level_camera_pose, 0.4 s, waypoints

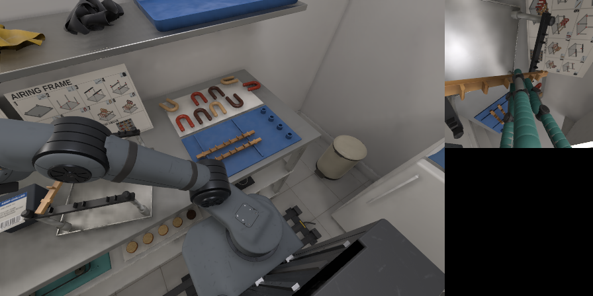R -456 450 300, 3 81 59, -85 -28 44, 20. Base. Camera 668, 0 81 59, 100 0 0
R386612325503581559415472544020 B500500500

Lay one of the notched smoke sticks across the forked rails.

R368616324490581558408471524011 B500499500
